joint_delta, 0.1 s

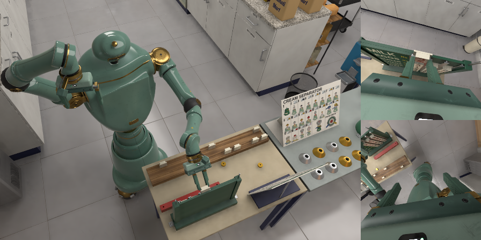R joints 170 33 -117 82 -100 153 -173, 338 -221 633, 5 -1 -100, -43 -90 -2, 110. L joints 70 8 -46 69 50 -86 56, 714 70 259, 71 -13 -69, -17 -98 0, 31. Torso joints 351. Base. Camera 1067 -272 1364, -51 33 -79, 54 84 0

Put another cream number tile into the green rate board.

L485501494498485521496489 B500500500
